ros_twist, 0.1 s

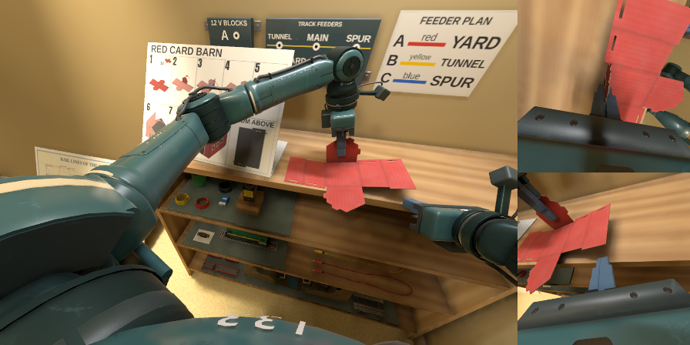R 511 -57 16, 71 48 -52, 54 -84 -4, 0. L 583 122 47, 9 -22 -97, -94 -35 -1, 1. Base. Camera 99 49 332, 63 44 -64, 57 -82 0

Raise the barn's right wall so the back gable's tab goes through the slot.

right_twist: {linear: {x: 0.068, y: 0.022, z: 0.000}, angular: {x: 0.00, y: 0.00, z: 0.00}}
right_gripper: {position: 0.000}
left_twist: {linear: {x: 0.010, y: -0.013, z: 0.007}, angular: {x: -0.06, y: -0.07, z: 0.01}}
left_gripper: {position: 0.001}
cmd_vel: {linear: {x: 0.000, y: 0.000}, angular: {z: 0.00}}
